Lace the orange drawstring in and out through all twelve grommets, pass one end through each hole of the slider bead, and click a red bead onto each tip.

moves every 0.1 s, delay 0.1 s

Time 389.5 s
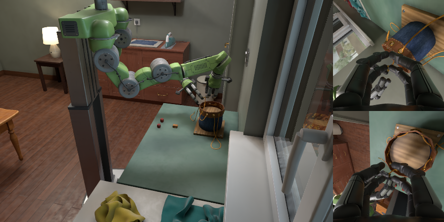C529 R566652578491591540496540408013t519485647i518514647m482515646r482485647e496601538 L551662582548538421538572558000t518507646i518494646m482492647r482508647e444651626

hold
hold
hold
R498500499 L499500499
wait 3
R498504501501498499500
R498508503501497499500e501511501 Le501499500
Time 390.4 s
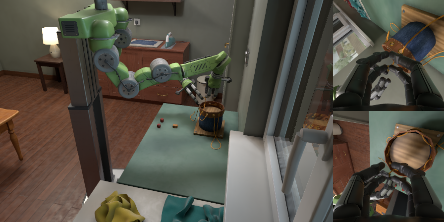C529 R566652577491591540496540408013t519485647i518514647m482515646r482485647e495602538 L551662582548538421538572558000t518507646i518494646m482492647r482508647e444651626

R498510503501497499500e501514502 Le501498500
R498508503e501512502 Le501498500
R498507503e501510502 Le501498500
R498507503e501509502 Le501498500
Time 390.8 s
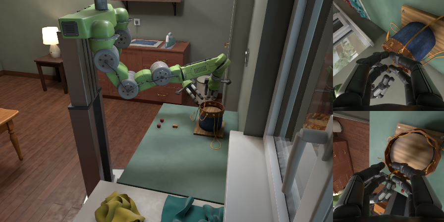C529 R565655579491591541500541409013t519485647i518514647m482515646r482485647e495606539 L551662582548538421538572558000t518507646i518494646m482492647r482508647e444650626

R498504502e501506501
hold
hold
hold
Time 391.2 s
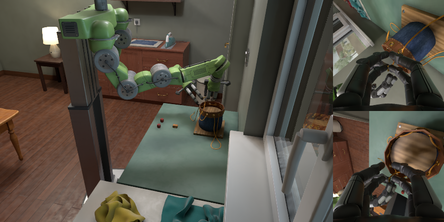C529 R565657580491591541500541409013t519485647i518514647m482515646r482485647e495609539 L551662582548538421538572558000t518507646i518494646m482492647r482508647e444650626

Rt500506500i500495500m500496500r500506500
hold
Rt500506500i500495500m500496501r500506500
Rt500506500i500495500m500496501r500506500
Ri500495500m500495500r500506500
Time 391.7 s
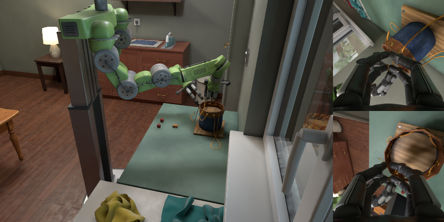C529 R565657580491591541500541409003t519491647i518510647m482512647r482490647e495609539 L551662582548538421538572558000t518507646i518494646m482492647r482508647e444650626

Rt500506500i500495500m500494500r500506500
Rt500506499i500494499m500498499r500502499
Ri500493499
Ri500495498m500494498r500506498
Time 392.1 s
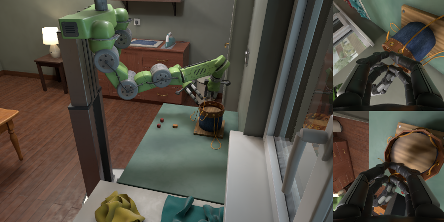C529 R565657580491591541500541409000t519496648i518508648m482511648r482492648e495609539 L551662582548538421538572558000t518507646i518494646m482492647r482508647e444650626

Rt500507496i500490495m500488496r500512496
Rt500511494i500485492m500483493r500516493
Rt500512494i500483492m500482492r500518492
Rr500518491
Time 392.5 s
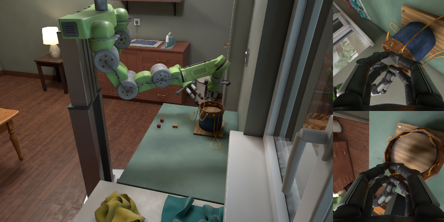C529 R565657580491591541500541409000t519497647i518507648m482510648r482493648e495609539 L551662582548538421538572558000t518507646i518494646m482492647r482508647e444650626

hold
Lm500505498r500496498
Lt500501500i500499500m500501499r500499499
Lt500505501i500494501m500496500r500504500
Lt500507501i500491501m500494500r500506500
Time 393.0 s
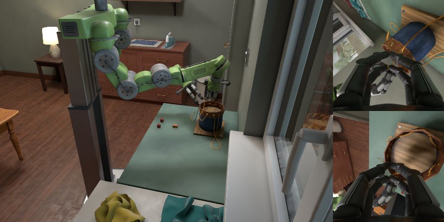C529 R565657580491591541500541409000t519497647i518507648m482510648r482493648e495609539 L551662582548538421538572558000t518508646i518493646m482491647r482509646e444650626

Lm500494500r500506500
hold
Lm500498500
hold
hold
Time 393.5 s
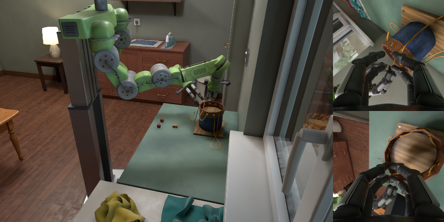C529 R565657580491591541500541409000t519497647i518507648m482510648r482493648e495609539 L551662582548538421538572558013t518514647i518485647m482485647r482515646e444650626

hold
L497499501
L491499505
L486499508500500501500
L484498507502500503500
L486497501505500506500
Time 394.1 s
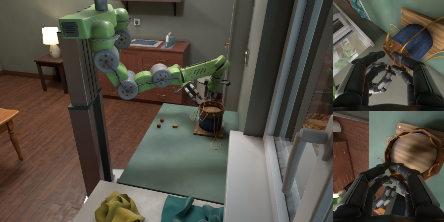C529 R565657580491591541500541409000t519497647i518507648m482510648r482493648e495609539 L548662584548538421538572558014t518515647i518485647m482485647r482515646e442650626

L490497492509500512500
L494496482513500517500e518489499
L496496475517499522500e531486496
L496495473518497523500
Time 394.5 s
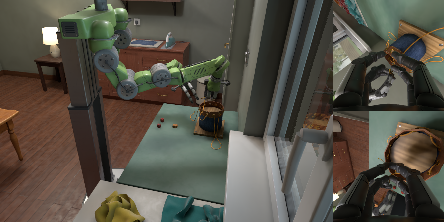C529 R565657580491591541500541409000t519497647i518507648m482510648r482493648e495608539 L544662582543550425529571564014t518515647i518485647m482485647r482515646e443646626

L496495474518496522500
L495496478515497518500
L496496483511497513500
L496497489508498509500
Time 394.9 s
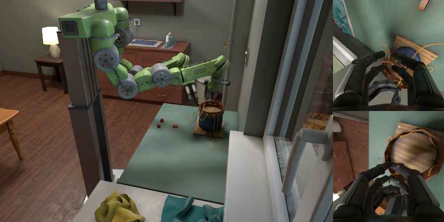C529 R565657580491591541500541409000t519497647i518507648m482510648r482493648e495608539 L542661571524579444504557582014t518515647i518485647m482485647r482515646e456638622

L497498494504499505500
hold
hold
hold
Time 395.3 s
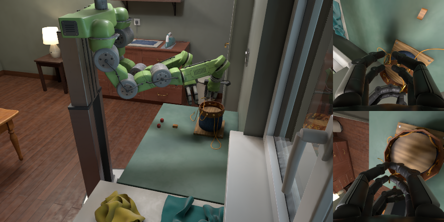C529 R565657580491591541500541409000t519497647i518507648m482510648r482493648e495608539 L541660569518585450498551586014t518515647i518485647m482485647r482515646e460635619

Lt500504501i500496501m500496501r500504501
Lt500519505i500481505m500481505r500519505
Lt500540504i500460504m500460504r500540504
Lt500549499i500450499m500450499r500550499
Lt500537496i500459495m500459495r500541495
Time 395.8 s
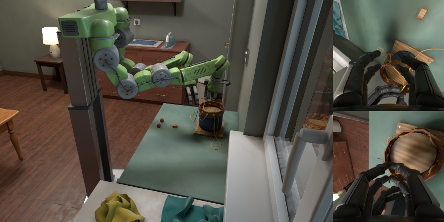C529 R565657580491591541500541409000t519497647i518507648m482510648r482493648e495608539 L541660569518585450498551586051t518534652i518467652m482467651r482533651e460635619

Lt500522495
Lt500510497
Lr500503499
hold
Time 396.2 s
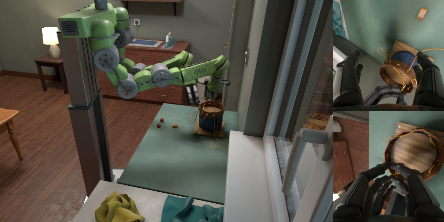C529 R565657580491591541500541409000t519497647i518507648m482510648r482493648e495608539 L541660569518585450498551586126t518573647i518427647m482427647r482573647e460635619

Lt500499500
Lt500499500
Lt500496500i500502500m500502500r500497500
R499500499498500501500 Lt500492500i500507500m500508500r500492500
R499500497496500501500e505499503 Lt500488500i500511500m500512500r500488500
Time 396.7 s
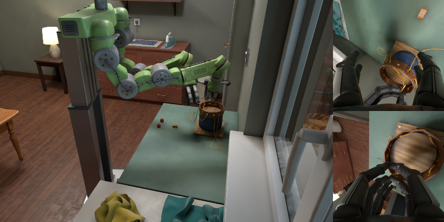C529 R565657580491591541500541409000t519497647i518507648m482510648r482493648e495608539 L541660569518585450498551586126t518573646i518427647m482427647r482573647e460635619

R499499496495499502500e507501504 Lt500489500i500511500m500511500r500488500e502500500
R499500496494499502500e507499504 Lt500492500i500510499m500511500r500489500
R500499496493499503500e509497505 Lt500494500i500510500m500511500r500488500e501497500
R499501495492499504500e510496506 Lt500496500i500510500m500511500r500488500
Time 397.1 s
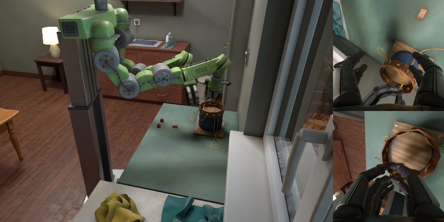C529 R565657578488593535500535406000t519497647i518507648m482510648r482493648e497608540 L541660569518585450498551586103t518559647i518440647m482441647r482559647e460635619

R500500494491499504500e511493507 Lt500495500i500511500m500511500r500488499
R500500493490499504500e511488508 Lt500493500i500511498m500511496r500488494
R500500493490499504500e511486508 Lt500492500i500511494m500511492r500488489
R499501493490499504500e511487508 Lt500491500i500512488m500512486r500488486
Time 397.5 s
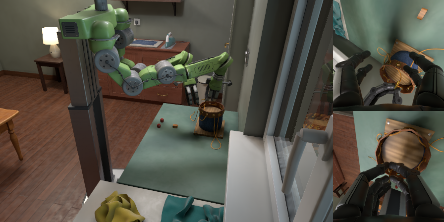C529 R566658576482596523499523403000t519497647i518507648m482510648r482493648e501605543 L541660569518585450498551586083t518553647i518453647m482455646r482543645e460635619

R499501493490499504500e512492508 Lt500491496i500512486m500512487r500489489e501499500
R499501494490499504500e512495508 Lt500491492i500511489m500511491r500490494e501498500
R500502494492499503500e510496507 Lt500491489i500510495m500510497r500490498
R500503495493499503500 Lt500489488i500509499m500510500r500489500
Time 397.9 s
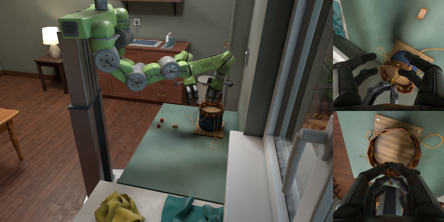C529 R566659572476597509500509400000t519497647i518507648m482510648r482493648e506601546 L541660569518585450498551586055t518541643i518469632m482470631r482528631e460634619

R499506496495499502500 Lt500490491i500512500m500512500r500489500
R498507498497500501500 Lt500492495i500510500m500505500r500495500
R497509498498500500500 Lt500494499i500506500m500506500r500496500
R497509498 Lt500495500i500504500m500503500
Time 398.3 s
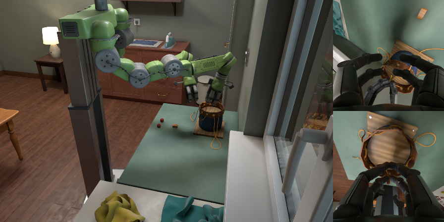C529 R566661571473596502500502400000t519497647i518507648m482510648r482493648e508600548 L541660569518585450498551586031t518528631i518481631m482482631r482517631e460634620

R497510499499500500500 L496505500501500500500t500493500
R498510499 L493513499t500493500
R498509500 L489520499t500494500
R498509500 L488524500t500497500
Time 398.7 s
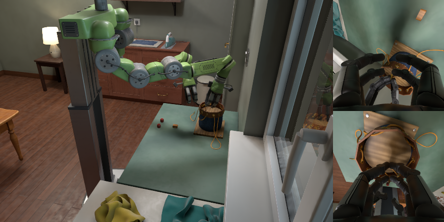C529 R565666570472596500500500400000t519497647i518507648m482510648r482493648e508602549 L540663569518585451498550586019t518520631i518485631m482485631r482515631e458635620

R497509500 L494523500t500498499i500503498m500504498r500496498
R497508499 L503520500t500498500i500500499m500500499r500500499
R498507499 L509514500t500498500i500499500m500499500r500501500
R499506499 L509511500499500500500m500498501r500502501
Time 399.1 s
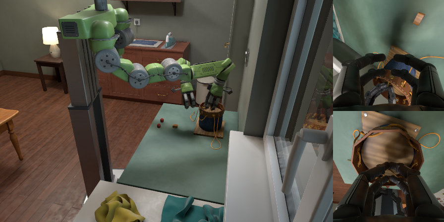C529 R565669570472596500500500400000t519497647i518507648m482510648r482493648e508605549 L538671569518585451498551586014t518517630i518486630m482486630r482513630e455639620

L506506500
R498501500
R497500500 L499500500
hold
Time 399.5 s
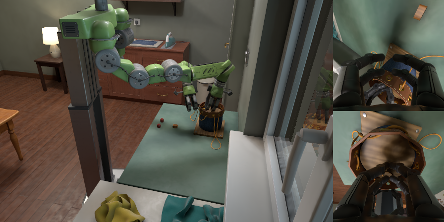C529 R565671570472596500500500400000t519497647i518507648m482510648r482493648e508606549 L541675569518585450498551586014t518515631i518485630m482485631r482515631e457640620

hold
hold
hold
R495500500
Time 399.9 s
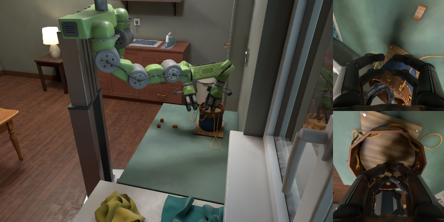C529 R565672570472596500500500400000t519497647i518507648m482510648r482493648e508606549 L541676569518585450498551586014t518515631i518485631m482485631r482515631e457640620

R491500500500499500500 L500500499
R489500500 L504500500
R489500499 L508501502
R489501499 L509500502
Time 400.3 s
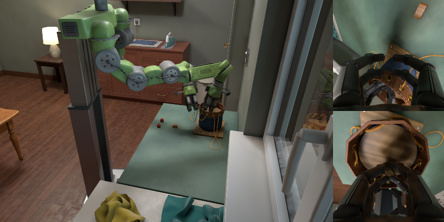C529 R563672571473596500501500400000t519497647i518507648m482510648r482493648e506608548 L542676569518585450498551586014t518515631i518485631m482485631r482515631e458640620

R490502499 L508499500
R493501500
L501499500
hold
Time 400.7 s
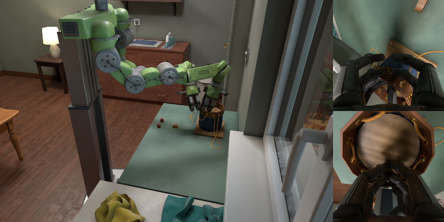C529 R560672571472596500501500400000t519497647i518507648m482510648r482493648e503609548 L546676569518585450498551586014t518515631i518485631m482485631r482515631e461639620

hold
Lt500498500i500502500m500502500r500498500
Lt500495500i500505500m500505500r500495500
Lt500495500
Lt500496500i500505500m500506500r500495500
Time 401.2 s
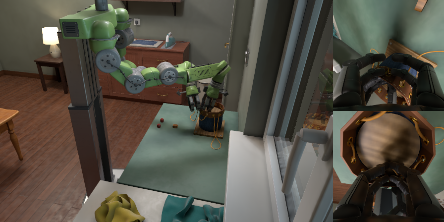C529 R560672571472596500502500400000t519497647i518507648m482510648r482493648e503609548 L546676569518585450498551586008t518512631i518488631m482486631r482513631e461639620

Lt500497500i500505500m500506500r500495500
Lt500497500i500505500m500506499r500495500
Lt500496500i500505500m500506499r500495500
Lt500496500m500501499r500500499
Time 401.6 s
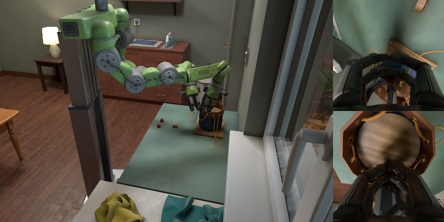C529 R560672571472596500502500400000t519497647i518507648m482510648r482493648e503609548 L546676569518585450498551586000t518508631i518493631m482491632r482508631e461639620

Lt500500499i500502499m500503498r500497498
Lt500500498i500503497m500504497r500496497
hold
hold
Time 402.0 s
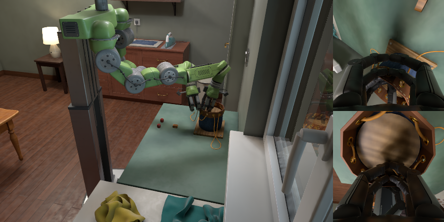C529 R560672571472596500502500400000t519497647i518507648m482510648r482493648e503609548 L546676569518585450498551586000t518508631i518494631m482491631r482508631e461639620

Li500502499
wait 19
Rt500508495i500487493m500485493r500514493
Rt500499498i500496497m500495496r500504496
Rt500491499i500505498m500503498r500494498
Rt500490500i500508500m500506499r500492499
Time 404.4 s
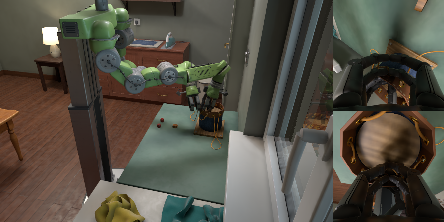C529 R560672571472596500502500400000t519495647i518507647m482509647r482493648e503609548 L546676569518585450498551586000t518508630i518495630m482491631r482508631e461639620

Rm500507501r500492500
Rm500509501r500491501 Lm500504498
Rm500510502r500491501
Rt500499500m500511502r500490502
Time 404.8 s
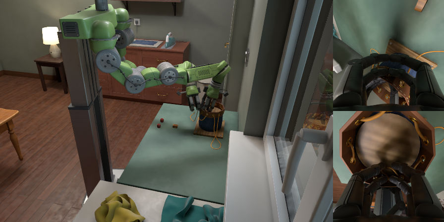C529 R560673571472596500501500400012t519486647i518514647m482509645r482490645e503609548 L546676569518585450498551586000t518508630i518495630m482492631r482507631e461639620

Rm500512503r500489502
Rm500513503r500489503
Rm500514503r500488503 Lm500504498
Rm500514503r500487503
